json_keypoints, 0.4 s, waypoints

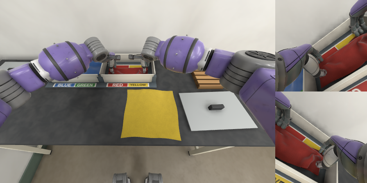R 647 -37 42, 2 0 -100, 100 2 2, 32, tips 15 23 125, 21 70 125, 4 70 126, -12 71 122. L 644 144 41, 2 0 -100, -100 2 -2, 33, tips 16 -23 125, 21 -70 125, 4 -70 125, -12 -71 121. Base. Head 0 54. Camera 169 0 471, 58 0 -81, 0 -100 0
{"right": {"points": [644.4, -36.5, 161.8, 620.6, -37.3, 41.3, 672.7, -36.1, 42.3], "thumb": [14.9, 23.1, 124.6], "index": [21.1, 70.2, 125.3], "middle": [4.1, 70.2, 125.6], "ring": [-12.2, 71.0, 121.8]}, "left": {"points": [641.6, 143.8, 161.0, 617.6, 144.8, 40.6, 670.1, 143.6, 41.5], "thumb": [15.6, -22.7, 124.7], "index": [21.0, -70.2, 125.2], "middle": [4.1, -70.2, 125.4], "ring": [-12.5, -71.1, 121.3]}, "base": [0.0, 0.0, 0.000], "head": [0.001, 0.949]}

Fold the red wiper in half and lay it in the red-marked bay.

{"right": {"points": [635.0, -36.7, 147.5, 610.9, -37.5, 27.1, 663.0, -36.4, 27.9], "thumb": [14.8, 23.2, 124.6], "index": [21.1, 70.3, 125.3], "middle": [4.2, 70.2, 125.5], "ring": [-12.2, 71.1, 121.8]}, "left": {"points": [630.0, 145.3, 147.0, 605.7, 146.2, 26.6, 658.2, 145.0, 27.4], "thumb": [14.6, -22.7, 124.7], "index": [21.0, -70.3, 125.2], "middle": [4.1, -70.3, 125.4], "ring": [-12.4, -70.5, 121.2]}, "base": [0.0, 0.2, 0.000]}
